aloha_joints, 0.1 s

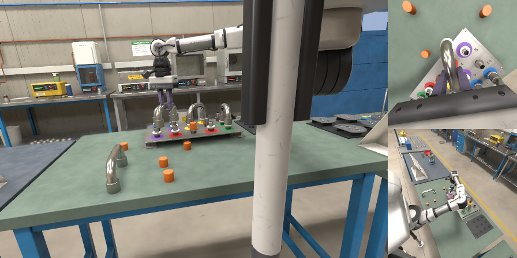R joints 14 108 -94 90 -72 86 111, 711 285 163, -1 0 -100, 60 80 -1, 25. Torso joints 673. Base. Camera -150 311 313, 95 -15 -29, -17 -98 -6
[0.253, 1.879, -1.642, 1.567, -1.253, 1.507, 1.935, 0.22, 0.673, 0.000, 0.000, 0.000]

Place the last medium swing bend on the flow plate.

[0.177, 1.863, -1.680, 1.382, -1.262, 1.525, 1.932, 0.13, 0.673, 0.000, 0.000, 0.000]
